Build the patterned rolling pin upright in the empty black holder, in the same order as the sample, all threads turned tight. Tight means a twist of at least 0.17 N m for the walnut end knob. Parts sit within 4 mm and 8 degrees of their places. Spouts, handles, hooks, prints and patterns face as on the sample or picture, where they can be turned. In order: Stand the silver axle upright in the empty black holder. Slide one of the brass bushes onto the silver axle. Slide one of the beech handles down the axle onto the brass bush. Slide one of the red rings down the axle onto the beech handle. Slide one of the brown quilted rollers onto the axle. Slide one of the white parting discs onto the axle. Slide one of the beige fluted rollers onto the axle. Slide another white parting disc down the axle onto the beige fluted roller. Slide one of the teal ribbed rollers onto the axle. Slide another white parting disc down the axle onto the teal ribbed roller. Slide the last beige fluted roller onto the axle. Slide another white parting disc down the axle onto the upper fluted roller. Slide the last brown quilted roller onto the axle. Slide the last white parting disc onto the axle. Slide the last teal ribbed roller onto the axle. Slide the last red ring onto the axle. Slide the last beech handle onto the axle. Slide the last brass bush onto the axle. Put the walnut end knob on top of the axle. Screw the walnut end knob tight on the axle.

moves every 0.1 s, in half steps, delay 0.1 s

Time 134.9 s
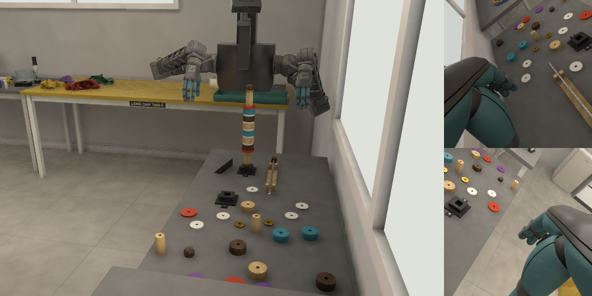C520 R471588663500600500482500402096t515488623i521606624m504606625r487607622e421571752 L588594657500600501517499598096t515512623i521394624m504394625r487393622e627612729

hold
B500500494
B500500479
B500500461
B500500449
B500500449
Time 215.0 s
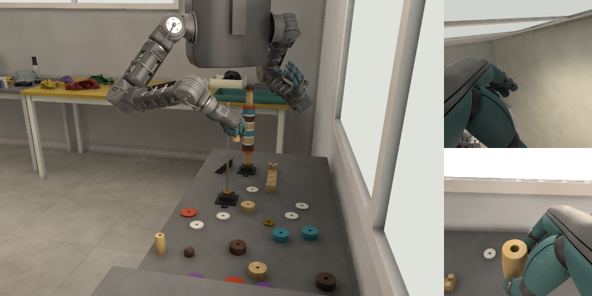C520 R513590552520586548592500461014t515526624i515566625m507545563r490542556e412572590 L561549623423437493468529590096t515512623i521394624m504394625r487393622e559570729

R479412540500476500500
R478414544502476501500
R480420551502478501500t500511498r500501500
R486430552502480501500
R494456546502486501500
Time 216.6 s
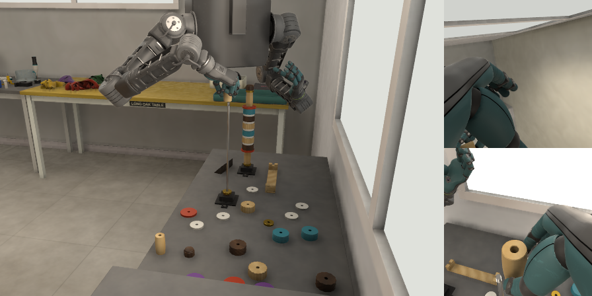C520 R508565572508585552599501484014t515526625i515566625m507545563r490543556e408565585 L561549623423437493468529590096t515512623i521394624m504394625r487393622e559570729

R501500513
R501500513
R501502511
R503502511
R503502511502500501500
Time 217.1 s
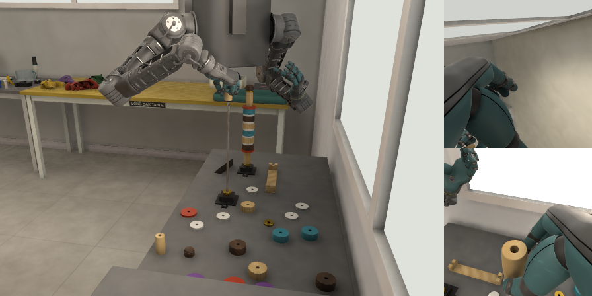C520 R508566575508585552599501484014t515526625i515566625m507545563r490543556e408566586 L561549623423437493468529590096t515512623i521394624m504394625r487393622e559570729

R501502511
R501502511t500511497i502490498
R502502509
R500504506
R499506502
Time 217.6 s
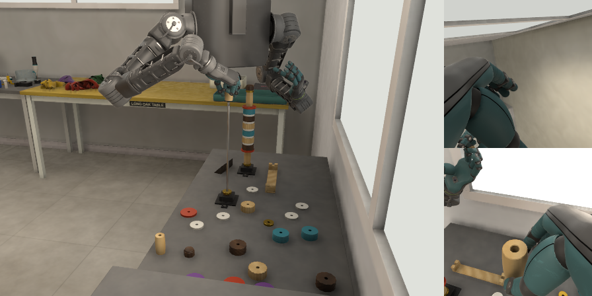C520 R508567577507585552599501484014t514527624i515567625m507545563r490543556e407566587 L561549623423437493468529590096t515512623i521394624m504394625r487393622e559570729

R500508500
R500506500
R500504500
R500504500
R500504500
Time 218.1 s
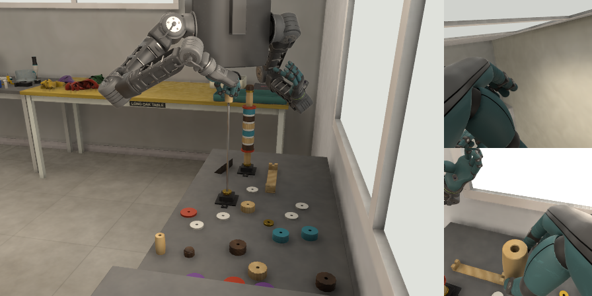C520 R508568577507585552599502484014t514527624i516567625m507545563r490543556e407566588 L561549623423437493468529590096t515512623i521394624m504394625r487393622e559570729

R500504500
hold
R500504500
R500506500
R500506500
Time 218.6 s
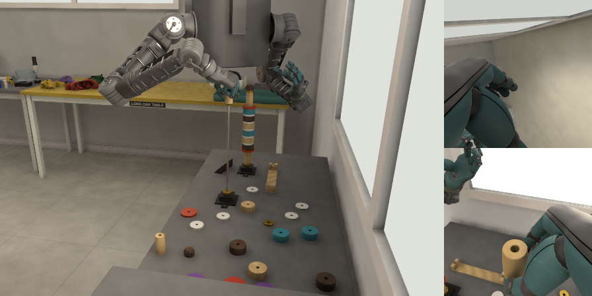C520 R508569577507585552599502484014t514527624i516567625m507545563r490543556e407567588 L561549623423437493468529590096t515512623i521394624m504394625r487393622e559570729

R500506500
hold
R500502500
hold
hold
R500510500
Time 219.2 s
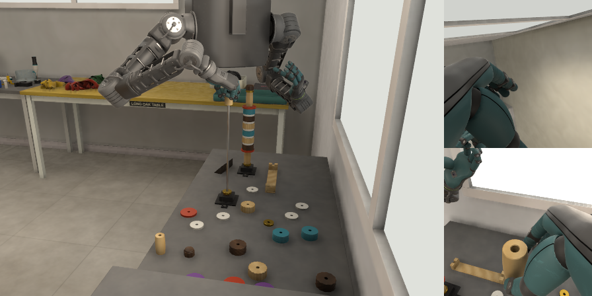C520 R508570577507585552599501484014t514527624i516567625m507545563r490543556e407567589 L561549623423437493468529590096t515512623i521394624m504394625r487393622e559570729

R500522500
R500538500
R500552500
R500568500
R498580499
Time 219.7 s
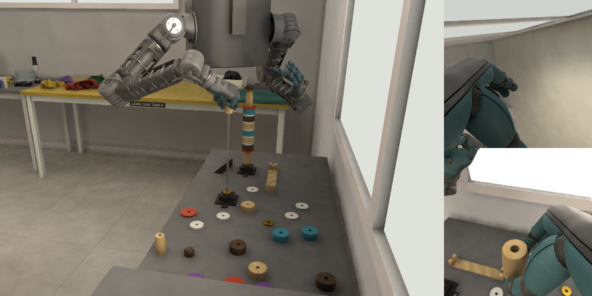C520 R508582577507585553599502484014t514527624i516567625m507545563r490543556e405569594 L561549623423437493468529590096t515512623i521394624m504394625r487393622e559570729

R500586500e498520532
R500588500t502510497
R500586500
R498586499
R500586500
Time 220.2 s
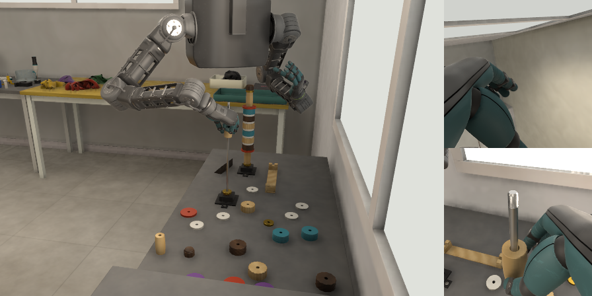C520 R508605577507585553599501484014t515527624i516567625m507545563r490543556e405573601 L561549623423437493468529590096t515512623i521394624m504394625r487393622e559570729

R500586500
R500586500
R500586500
R499586502
R500586500
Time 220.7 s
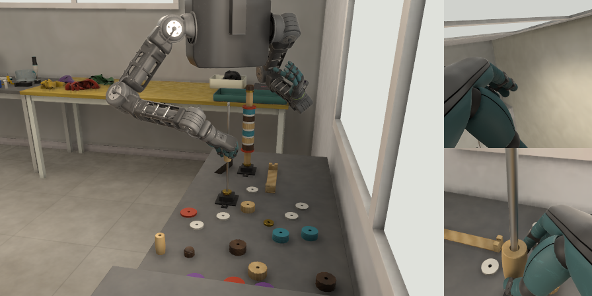C520 R508629577507585553599501484014t515527624i516567625m507545563r490543556e409578606 L561549623423437493468529590096t515512623i521394624m504394625r487393622e559570729

R500584500
R500582500
R500574500
R500562500
R500548500
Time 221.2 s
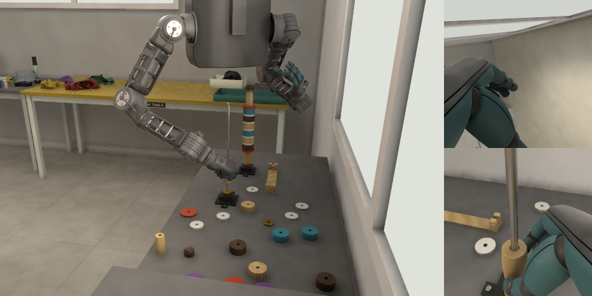C520 R508650577508585553599501484014t515527624i516567625m507545563r490543556e415583608 L561549623423437493468529590096t515512623i521394624m504394625r487393622e559570729

R500536500
R500524500
R500514500
R500506500
hold
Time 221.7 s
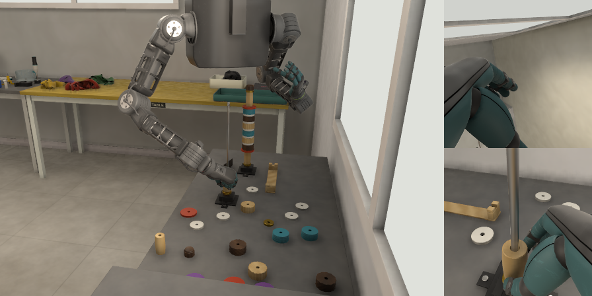C520 R508656577508585552599501483014t515527624i516567625m507545563r490543556e417585609 L561549623423437493468529590096t515512623i521394624m504394625r487393622e559570729

hold
Rt500505499i500495499
Rt500501500i500500501
Rt500498500i500502500
Rt500496500i500504500
Rt500489500i500511499m500499503r500499502
Rt500478500i500522499m500499507r500498506
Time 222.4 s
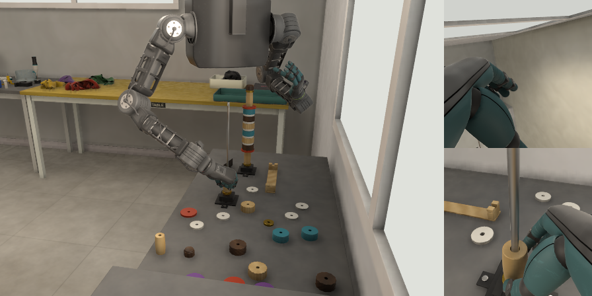C520 R508656577508585552599501483019t515523624i515570626m507545563r490543556e417585609 L561549623423437493468529590096t515512623i521394624m504394625r487393622e559570729

Rt500469500i500530499m500498507r500497507
Ri500526498m500499507r500498506
Rt500485499m500500505r500499504
Rt500493498r500500503
Ri500502500m500501502
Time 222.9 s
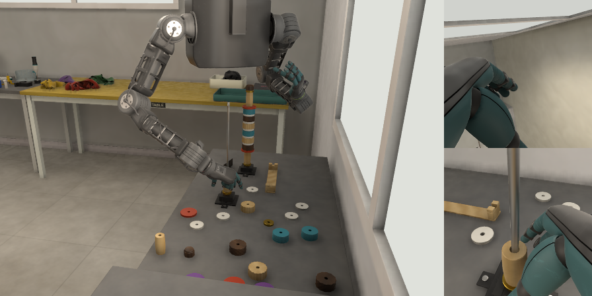C520 R508656577508585552599501483067t515491624i515604624m507543572r490540564e417585609 L561549623423437493468529590096t515512623i521394624m504394625r487393622e559570729

hold
hold
R495496480t500504501i500497501
R489490458500502500500t500517502i500488502
R478486434498512501500
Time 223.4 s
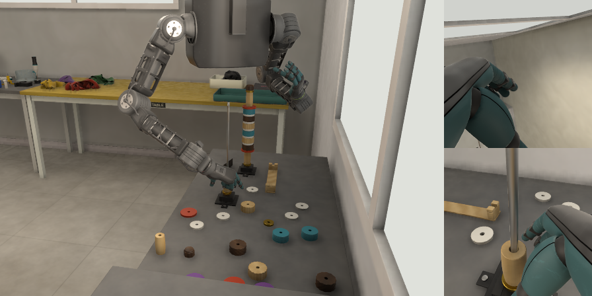C520 R507655575508585552599501483069t515490623i515604624m507544574r490540566e418584607 L561549623423437493468529590096t515512623i521394624m504394625r487393622e559570729

R466486427496522501500t500508501i500490501
R458488439494528500500t500506501i500492501m500500499
R455494459493532502500t500502500i500497500m500500501
R455498474493534502500t500501499i500498499
R452502479493534502500i500499499m500500501
